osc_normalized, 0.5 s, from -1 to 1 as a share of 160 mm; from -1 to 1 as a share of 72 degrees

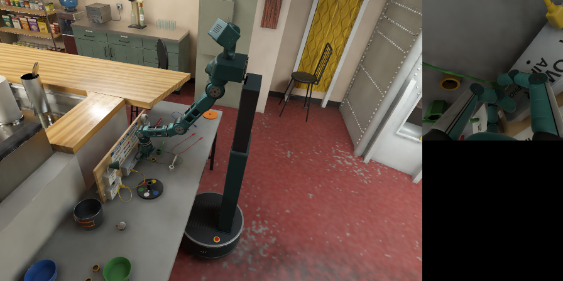R 528 62 33, 34 0 -94, 94 2 34, 27, tips 0 29 107, 16 9 137, -15 9 136. Base. Camera -126 1289 1269, 12 -78 -61, -97 -21 8

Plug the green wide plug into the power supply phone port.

[0.014, -0.003, 0.002, 0.000, 0.000, 0.000, 0.84, 0.000, 0.000, 0.000, 0.000, 0.000, 0.000, 0.000, 0.000, 0.000, 0.000, 0.000, 0.000]
